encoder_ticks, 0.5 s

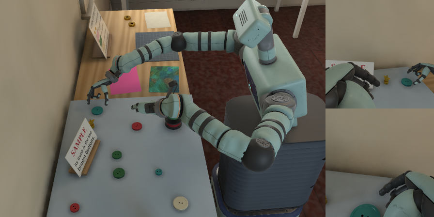R joints 97 39 -73 50 101 -35 63, 799 -66 35, 11 68 -72, 99 -16 0, 44, tips 13 1 105, 13 78 105, 5 37 63. L joints 106 87 -76 116 94 -40 99, 593 141 182, 8 -74 -67, -99 -11 0, 47, tips 13 2 105, 12 -80 105, 5 -36 62. Torso joints 117. Base. Camera 579 1051 994, -4 -74 -67, -100 7 -1
3148,2490,1215,2614,3195,1651,2761,44,13,1,105,13,78,105,5,37,63,3258,3032,1186,3364,3112,1592,3172,47,13,2,105,12,-80,105,5,-36,62,117,0,0,2048

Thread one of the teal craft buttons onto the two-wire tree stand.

3136,2448,1217,2572,3184,1671,2744,44,13,1,105,12,78,105,6,37,62,3258,3032,1186,3364,3112,1592,3173,47,13,1,105,12,-80,105,5,-36,62,117,0,0,2048
